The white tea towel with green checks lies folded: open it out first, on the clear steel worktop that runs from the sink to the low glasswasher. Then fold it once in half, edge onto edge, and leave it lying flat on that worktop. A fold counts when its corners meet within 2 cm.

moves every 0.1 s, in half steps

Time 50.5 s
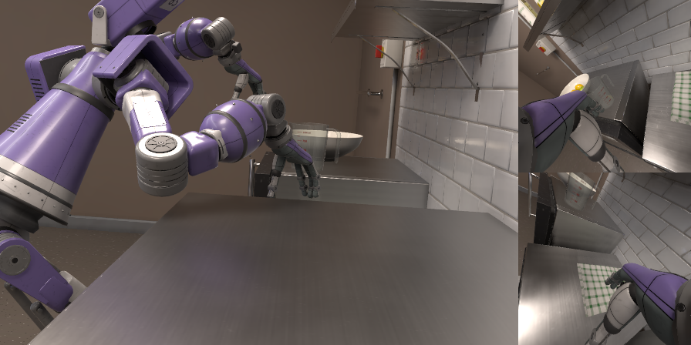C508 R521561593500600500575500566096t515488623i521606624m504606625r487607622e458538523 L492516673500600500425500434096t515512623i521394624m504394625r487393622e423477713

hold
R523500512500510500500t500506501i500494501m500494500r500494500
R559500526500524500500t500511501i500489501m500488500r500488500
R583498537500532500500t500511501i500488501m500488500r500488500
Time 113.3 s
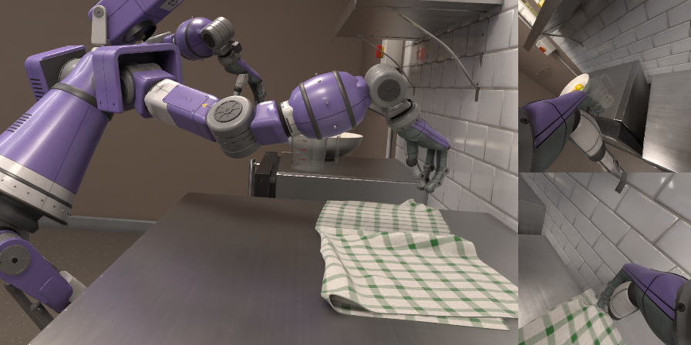C508 R582543541504600502593495536000t512550620i520548623m504553625r488548622e490520538 L492516673500600500425500434096t515512623i521394624m504394625r487393622e423477713

hold
hold
Rr500503500
R500502500t507520489
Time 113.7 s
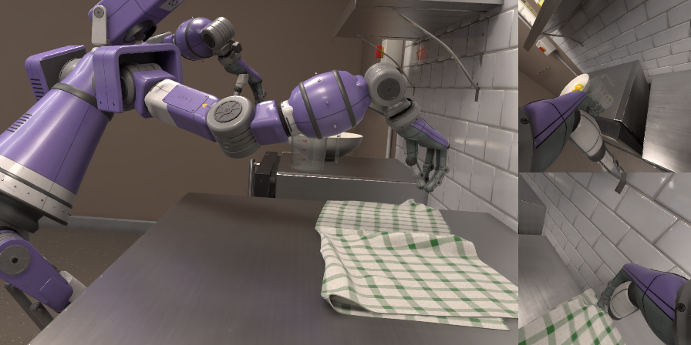C508 R582543541504600502593495536000t512550620i520548623m504553625r488549622e490520538 L492516673500600500425500434096t515512623i521394624m504394625r487393622e423477713

R504510505500496500500t505508496i500497498m500499498r500508501
R508520507497492501500t502484503i501515503m499508500r500513501
R507514504t502469503i502527503m499522502r500524501
R502506501t502468504i502525503m499518502r500519500
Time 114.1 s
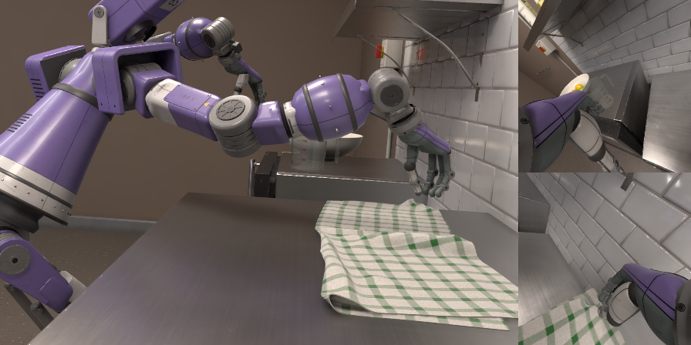C508 R584545541504600501592496539021t514531623i522567626m503567626r487568623e491519539 L492516673500600500425500434096t515512623i521394624m504394625r487393622e423477713

Rt501478502i501516501m500515501r500510499
Rt500491500r500504499
Rt500497500i499502499m501503499r500502499
R502508501i499500499
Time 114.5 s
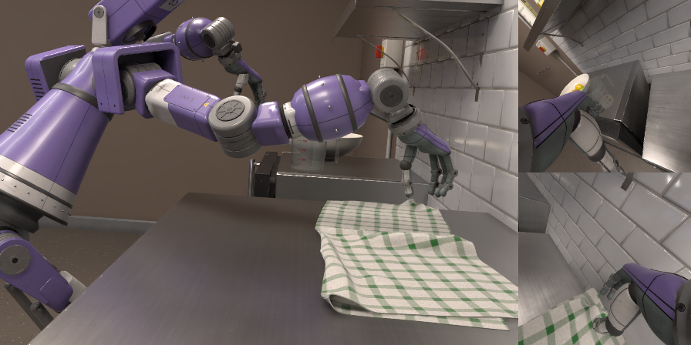C508 R583546541504600501592496539044t514517624i522576626m504576626r487576622e491520539 L492516673500600500425500434096t515512623i521394624m504394625r487393622e423477713

R502522504
R502532504t501501501i499499500m500499500
R502534504
R503524502
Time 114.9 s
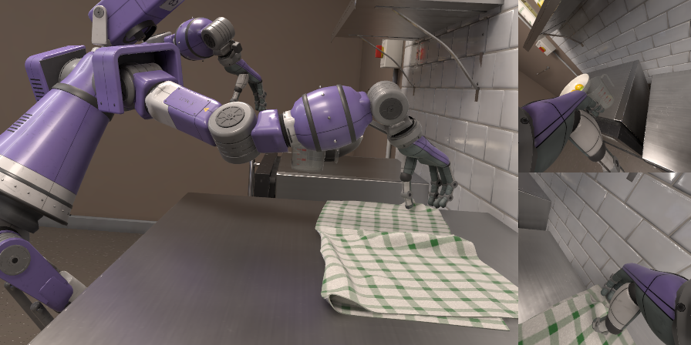C508 R584551542504600501592496539043t515517625i521576626m504576626r487576622e491523539 L492516673500600500425500434096t515512623i521394624m504394625r487393622e423477713

R502514501
R500508500
hold
R500506500
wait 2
Rt501504500i500495500m500496500r500497500
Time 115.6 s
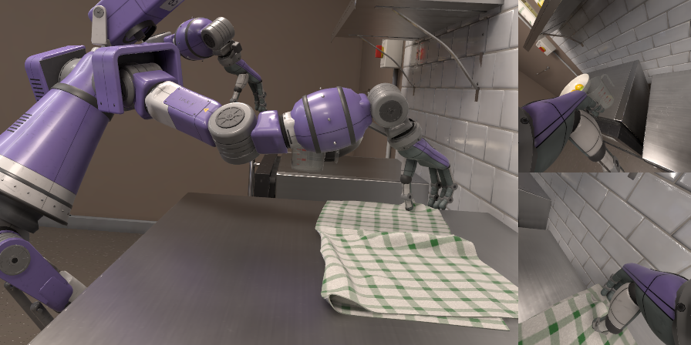C508 R584552542504600501592496539043t515518625i521575626m504576626r487576622e491523539 L492516673500600500425500434096t515512623i521394624m504394625r487393622e423477713

R500506500502500501500t500506500i500493500m500494500r500495500
Rt500509500i500491500m500492500r500492500
Rt500513500i500493500m500489500r500489500
Rt500508500i500493500m500494500r500495500
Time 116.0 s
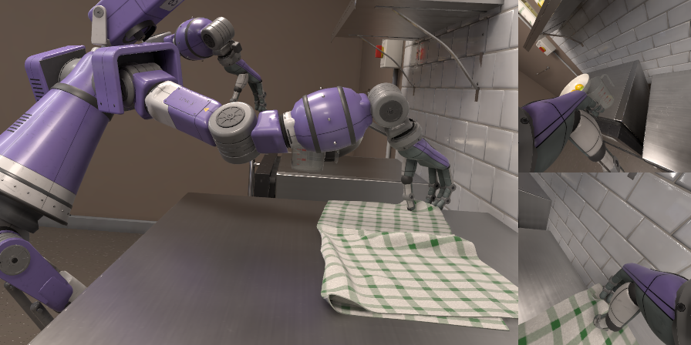C508 R584552542503600502592496539027t514525625i521567626m504567626r487568622e491523540 L492516673500600500425500434096t515512623i521394624m504394625r487393622e423477713

Rt501506499m500495499r500495500
Rt501508498i500494499m500497499r500494500
Rt502519494i499489496m500494498r500492500
Rt503527490i499484494m500492497
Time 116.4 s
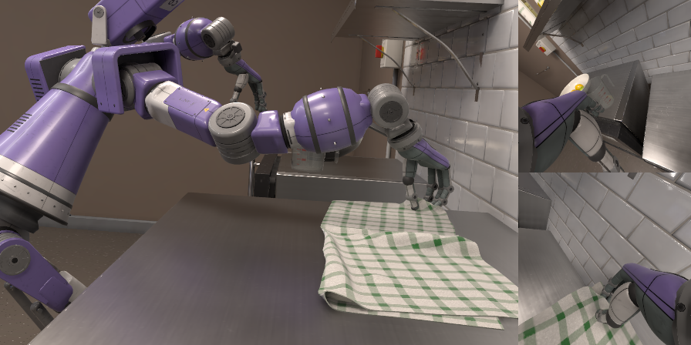C508 R584553542503600502592496539014t515532624i521561625m504561625r487561622e491523540 L492516673500600500425500434096t515512623i521394624m504394625r487393622e423477713

R500504500t503527488i499484494m501491497r500496500
R500502500i500487495r500497500
R500504500t503521490i500486494m500494498
Rt503522489i499485494m500493497r500497500
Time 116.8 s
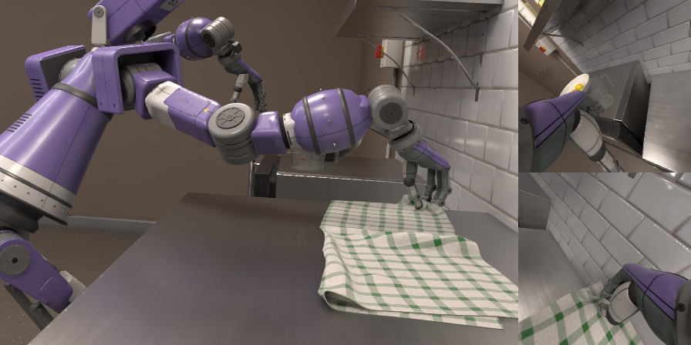C508 R584553542504600502592496539000t517543621i522555624m504557624r487555622e491523540 L492516673500600500425500434096t515512623i521394624m504394625r487393622e423477713

R500506500t502523489i498484494m500492497
Rr500498500
Ri500483493m501492497r500498500
Rt504524488i501482493m501492497r500498500
Rt504525488
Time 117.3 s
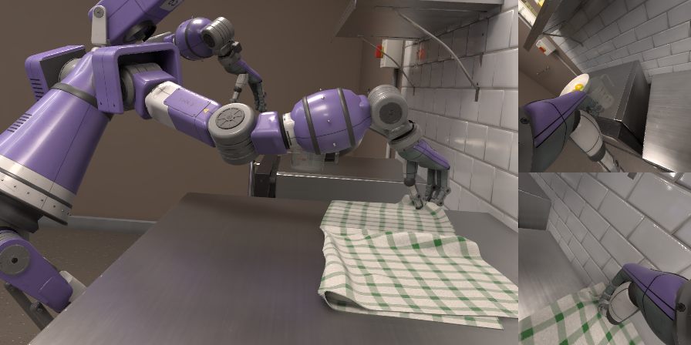C508 R584553542504600502592496539000t515542622i519555625m505555624r487552622e491523540 L492516673500600500425500434096t515512623i521394624m504394625r487393622e423477713

hold
Ri500482492m500491496r500499500
Rt503526487
Ri499481492m500490496r500499500
Rr500499500
Rt502527487
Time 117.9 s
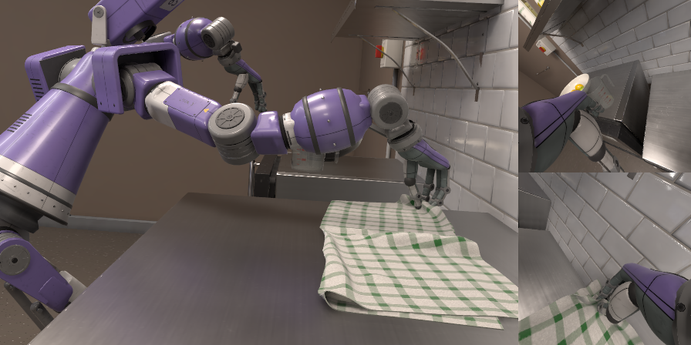C508 R584553542504600502592495539000t518543622i525554625m504552624r487550622e491523540 L492516673500600500425500434096t515512623i521394624m504394625r487393622e423477713

Rr500498500
Rm500493497
R498502499
R497492498t502526486m500492496
R494478494t502526486i493481491
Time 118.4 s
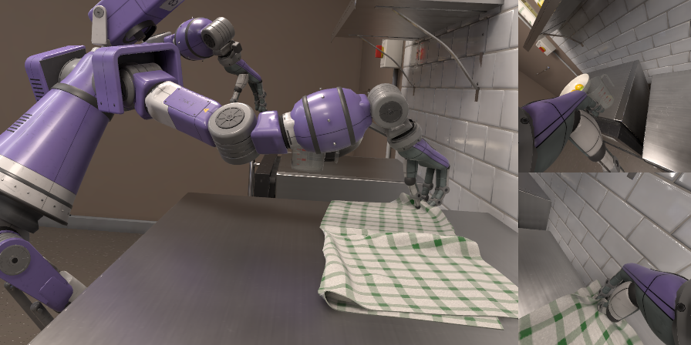C508 R584552542503600502592496539000t517544622i526554625m504551624r487549622e491523539 L492516673500600500425500434096t515512623i521394624m504394625r487393622e423477713

R493466489t502526486r500499500
R490462485
R489460484
R493470489
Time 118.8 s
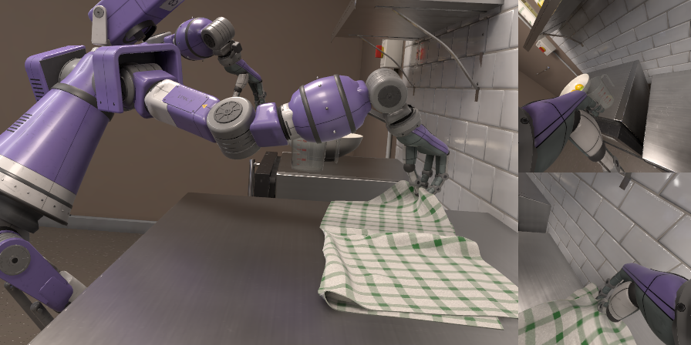C508 R582545539503600502592496539000t517544622i526554625m503551624r487548622e490520538 L492516673500600500425500434096t515512623i521394624m504394625r487393622e423477713

R498486496
hold
R500500500
hold
R492494483499504502500
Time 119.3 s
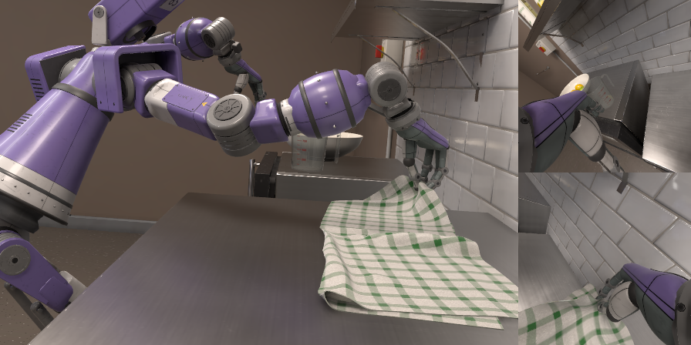C508 R581543538503600502592496539000t517544622i526554625m503551624r487548622e490519538 L492516673500600500425500434096t515512623i521394624m504394625r487393622e423477713

R479484454499508506500
R469476436497512510500
R466476433495514511500
R460480438495514511500
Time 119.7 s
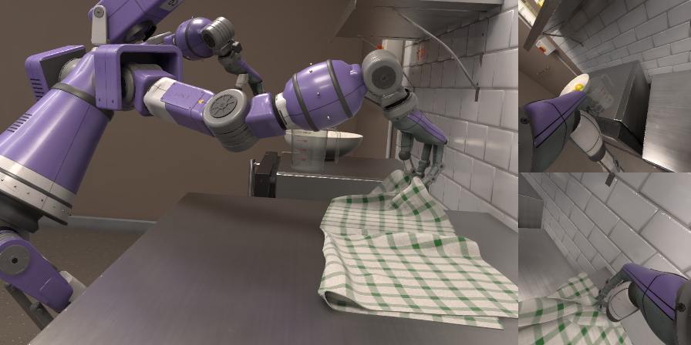C508 R575539527498600500595502532000t517545622i526554625m503551624r487548622e489516536 L492516673500600500425500434096t515512623i521394624m504394625r487393622e423477713

R454480441495516511500
R445484452495516511500
R436486459495516511500
R431492467498518511500
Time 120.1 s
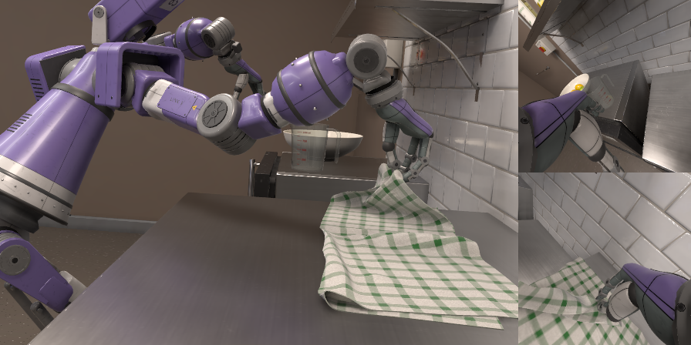C508 R563535516490600498597510521000t517545622i526554626m503551624r487548622e486519534 L492516673500600500425500434096t515512623i521394624m504394625r487393622e423477713

R425494473498518511500
R423498481498516511500
R423500488498514511500
R424502494499514509500e467540492
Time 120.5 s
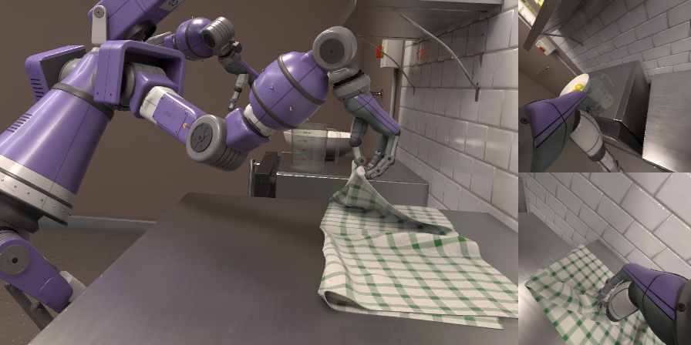C508 R547534511484599499598516508000t517545622i526554626m503551624r487548622e482529533 L492516673500600500425500434096t515512623i521394624m504394625r487393622e423477713

R427504500499514509500e447526472
R427506505499512509500e427514455
R425506511499512509500e416508453
R424508517499514509500e416504458
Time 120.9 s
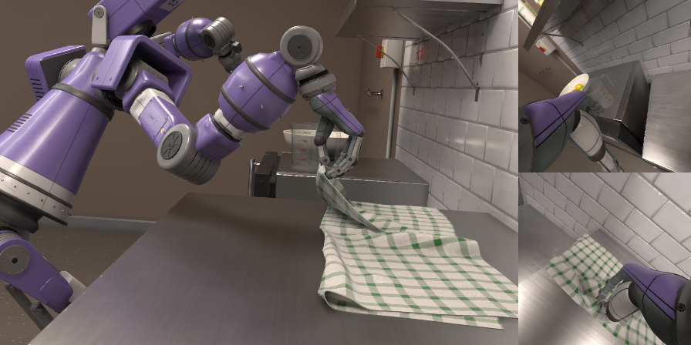C508 R531535512479598500598521499000t517545622i526555626m503551624r487548622e467533525 L492516673500600500425500434096t515512623i521394624m504394625r487393622e423477713

R426508525502516508500m502493497e419500464
R429512532502516508500e423500472
R430516537502516508500e426498479
R435518542503516511500e433496483
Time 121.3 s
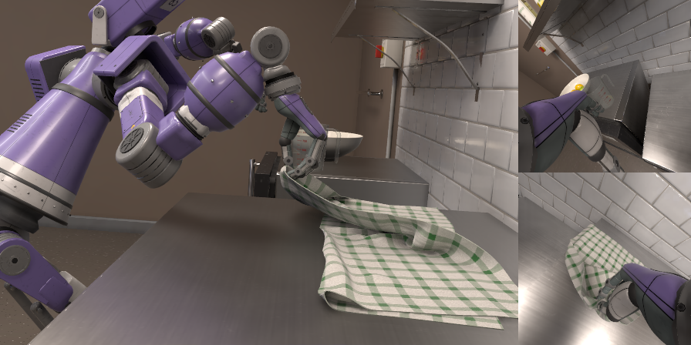C508 R515537519474596503596526487000t518545622i526555626m504551624r487548622e450533519 L492516673500600500425500434096t515512623i521394624m504394625r487393622e423477713

R440518548503516511500e442498488
R444520553504518509500e445494490
R450522556504520509500e446484488
R456524560504520509500e452476487
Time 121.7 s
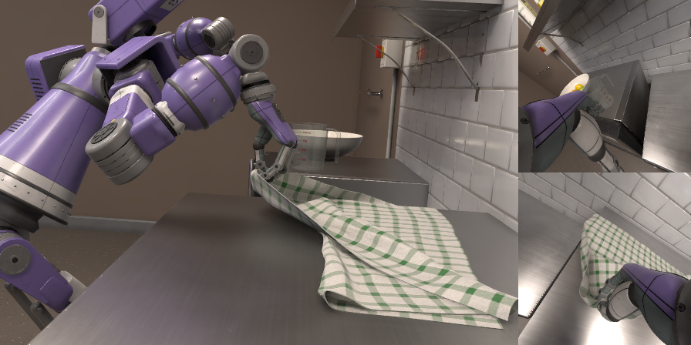C508 R503541530468594508591533475000t518545622i526555626m505551624r487548622e438531517 L492516673500600500425500434096t515512623i521394624m504394625r487393622e423477713

R463524564504518509500e463468487
R467526566504518509500e472460488
R473526568505520508500e480456488
R478522555505516508500e487466490
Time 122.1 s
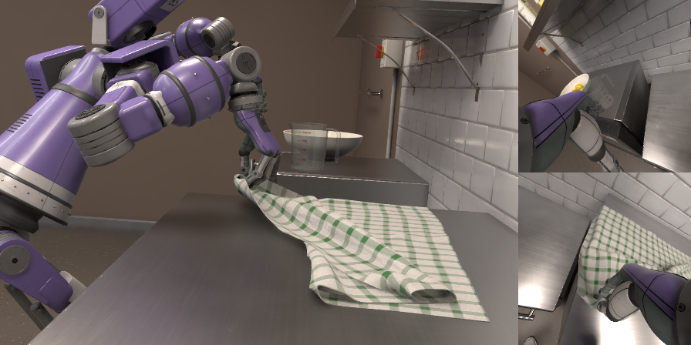C508 R495547544464592515584539463000t518545622i526555626m505551624r487548622e431523514 L492516673500600500425500434096t515512623i521394624m504394625r487393622e424477713

R490512529e494482494
R499502506502504501500
hold
hold
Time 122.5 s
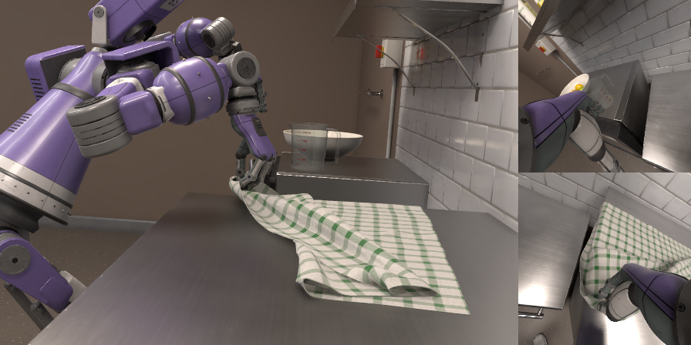C508 R494548548463591518582541460000t518545622i526555626m505551624r487548622e431521513 L492516673500600500425500434096t515512623i521394624m504394625r487393622e423477713

hold
hold
hold
hold
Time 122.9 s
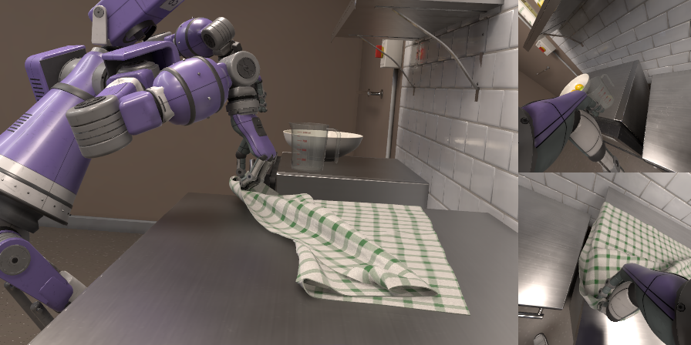C508 R494548548463591518582541460000t518545622i526555626m505551624r487548622e431521513 L492516673500600500425500434096t515512623i521394624m504394625r487393622e423477713

hold
hold
hold
hold
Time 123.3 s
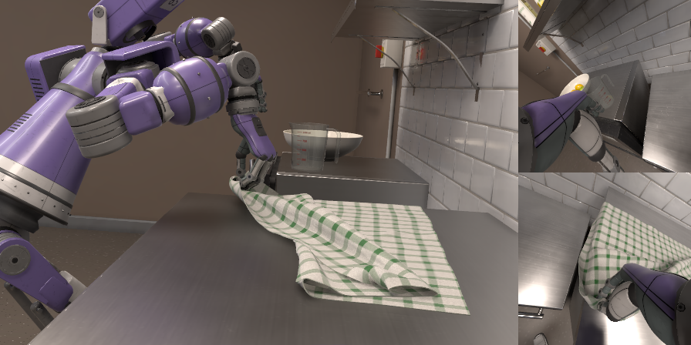C508 R494548548463591518582541460000t518545622i526555626m505551624r487548622e431521513 L492516673500600500425500434096t515512623i521394624m504394625r487393622e423477713

hold
hold
hold
R499502502500498500500
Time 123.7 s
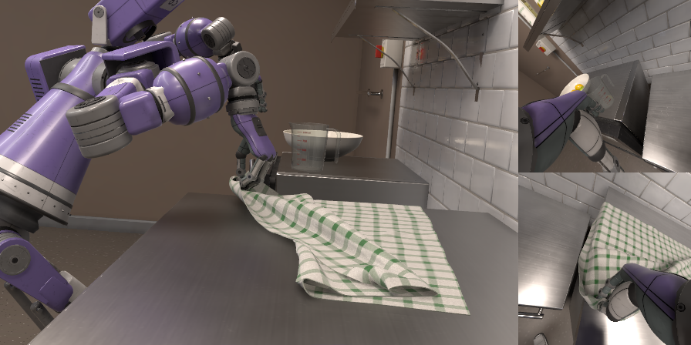C508 R494548548463591518582541460000t518545622i526555626m505551624r487548622e431521513 L492516673500600500425500434096t515512623i521394624m504394625r487393622e423477713

R489512507500496500500e480492497
R479520511500494500500t501525487i493480491m500493496e469480497
R483514508t500516492i494486494m500498498r500505500e479484499
R495504504500498500500t498497499i495500498m500508500r500510500
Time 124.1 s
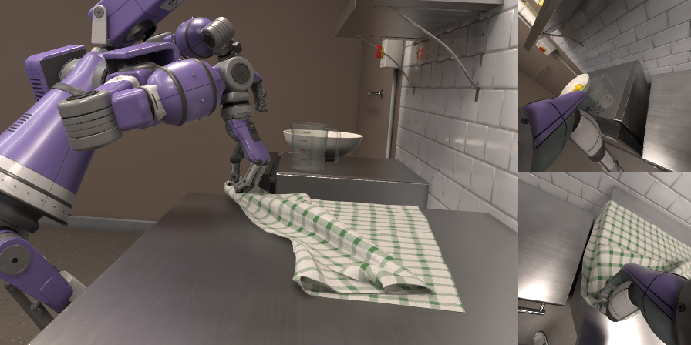C508 R491551550462591516583541463000t517545622i525555626m504551624r487549622e427518513 L492516673500600500425500434096t515512623i521394624m504394625r487393622e423477713

Rt498484502i497510499m500515501r499521502
Rt498481503i498511499m500515501r500515500
Rt499482503i499511500m500510501r501508499
Rt500493501i499505501m500504501r501502499
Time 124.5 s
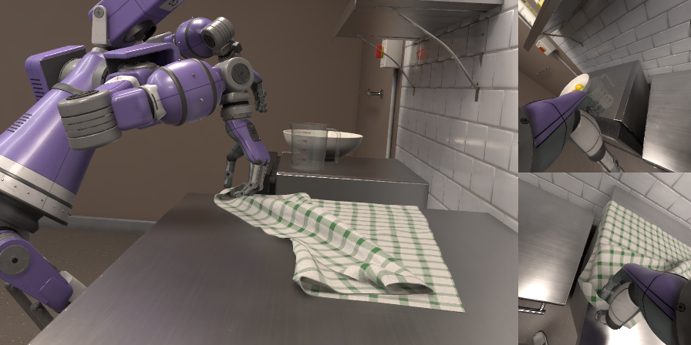C508 R491551550462591516583541463024t515528624i521566625m504567625r487566622e427518513 L492516673500600500425500434096t515512623i521394624m504394625r487393622e423477713

Rt500499500i500501500m500500501
Ri500500501m500499500r500501500
Rt500501500
hold
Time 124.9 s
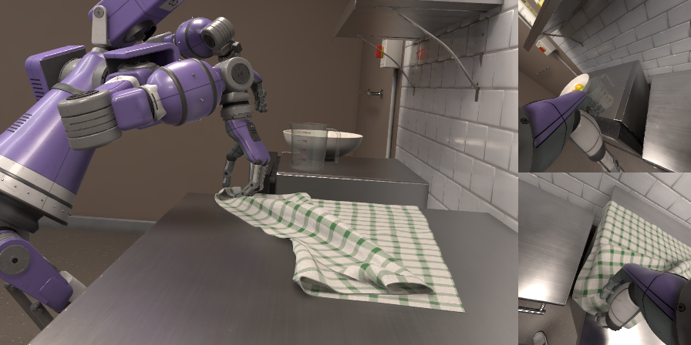C508 R491551550462591516583541463025t515526624i521567625m504567626r488567622e427518513 L492516673500600500425500434096t515512623i521394624m504394625r487393622e423477713

hold
R504468493499502497500t500498500i501503500m500503500r500503500e500482496
R509438482499506495500t500493500i501509500m500508500r500507500e501456491
R516440458495512492500i500507500m500507500e498458496
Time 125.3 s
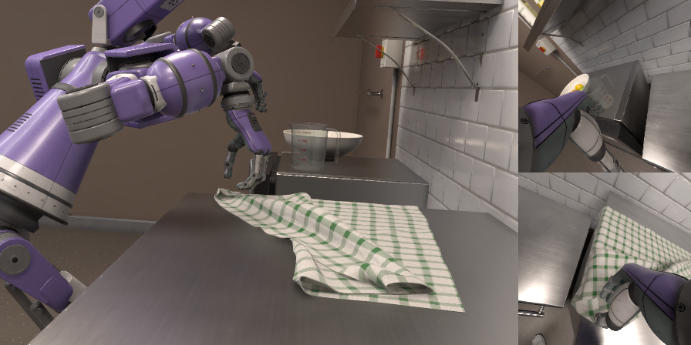C508 R492546548464592517584540462028t515526624i521568626m504568625r488569622e427514512 L492516673500600500425500434096t515512623i521394624m504394625r487393622e423477713

R524456433494516491500
R530474413494518491500
R529488406492518490500
R533492400492520490500
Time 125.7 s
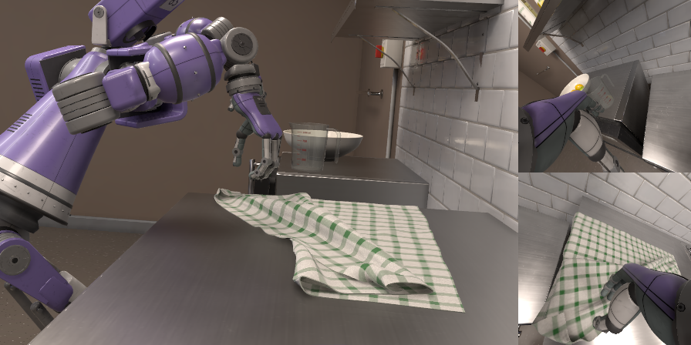C508 R498538533472594516580533451039t515520624i521574626m504574625r488574622e425511512 L492516673500600500425500434096t515512623i521394624m504394625r487393622e423477713

R533492400492520490500
R534492399490520489500e507508500
R533494400490520489500
R533494403490520489500
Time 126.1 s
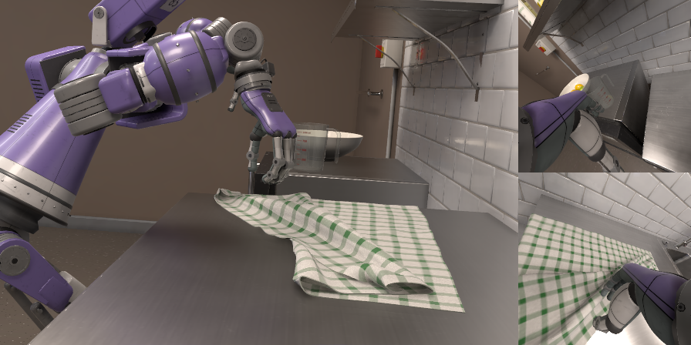C508 R506536509482597514573523436039t515520624i521574626m504574625r488574622e427512512 L492516673500600500425500434096t515512623i521394624m504394625r487393622e423478713

R533494403490518489500
R534498401490518489500
R534504401492516490500
R535510400491512492500
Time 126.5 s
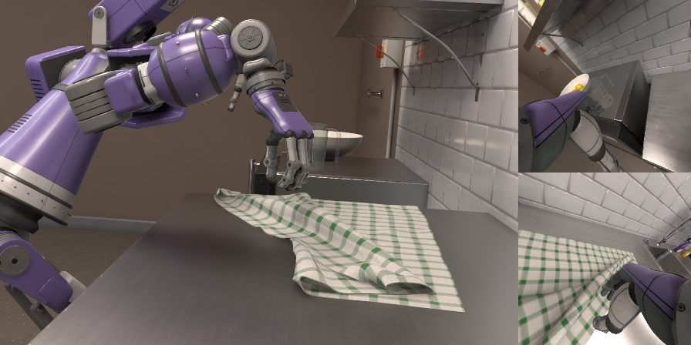C508 R513535487491599511565514425039t515520624i521574626m504574625r488574622e432510512 L492516673500600500425500434096t515512623i521394624m504394625r487393622e423478713

R537514401488510493500
R536516402488510493500
R535518404489510491500
R536518402489510491500
